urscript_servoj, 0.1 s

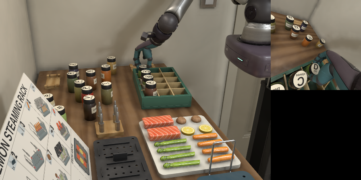R joints 70 64 60 123 57 -63 -62, 454 -190 954, 0 0 -100, 61 -79 0, 34, tips 16 20 124, 24 68 126, 6 69 125, -10 43 56, -22 42 51. Torso joints 805. Base. Camera 632 997 1408, -11 -90 -43, -99 12 1
servoj([1.2228, 1.1111, 1.0552, 2.1438, 1.0033, -1.1051, -1.0820])
rq_move(166)
set_thumb([0.016, 0.020, 0.124])
set_index([0.024, 0.068, 0.126])
set_middle([0.006, 0.069, 0.125])
set_ring([-0.010, 0.043, 0.056])
set_little([-0.022, 0.042, 0.051])
set_torso([0.805])
set_base([0.000, 0.000, 0.0000])

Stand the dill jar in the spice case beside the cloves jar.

servoj([1.2181, 1.1181, 1.0476, 2.1438, 0.9936, -1.1070, -1.0736])
rq_move(204)
set_thumb([0.016, 0.024, 0.124])
set_index([0.023, 0.066, 0.125])
set_middle([0.006, 0.066, 0.125])
set_ring([-0.010, 0.042, 0.056])
set_little([-0.021, 0.041, 0.051])
